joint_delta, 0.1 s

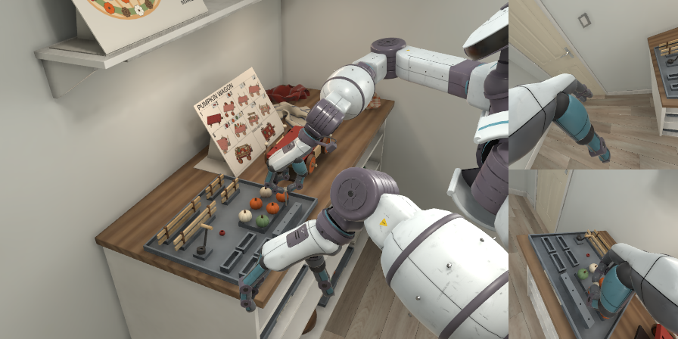R joints 113 34 -95 122 52 -66 63, 619 73 127, 0 0 -100, 83 55 1, 0, tips 24 44 133, 28 71 135, 9 56 78. L joints 127 118 -82 144 70 -85 58, 379 538 269, 1 0 -100, -83 -56 -1, 119, tips 21 14 152, 30 -130 154, 6 -130 154. Torso joints 460. Base. Camera 119 1052 897, 44 -72 -53, -87 -49 -6

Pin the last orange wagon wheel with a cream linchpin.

R511573496519533544427500t501505499i501495497m500500500 L500500500500500499500500 B500500500
